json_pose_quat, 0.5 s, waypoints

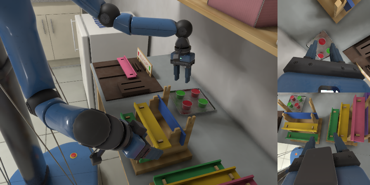R 423 -468 258, 66 29 -70, 41 -91 0, 64. L 670 -69 205, 10 -15 -98, -68 72 -18, 43. Base. Camera 300 -854 738, 17 78 -60, 98 -18 5
{"right": {"position": [0.423, -0.468, 0.258], "rotation": [0.081, -0.901, -0.191, -0.381], "gripper": 0.064}, "left": {"position": [0.670, -0.069, 0.205], "rotation": [0.019, -0.366, 0.926, -0.089], "gripper": 0.043}, "base": [0.000, 0.000, 0.000]}

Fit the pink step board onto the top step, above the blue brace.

{"left": {"position": [0.643, 0.051, 0.174], "rotation": [0.055, -0.093, 0.993, 0.037], "gripper": 0.054}}
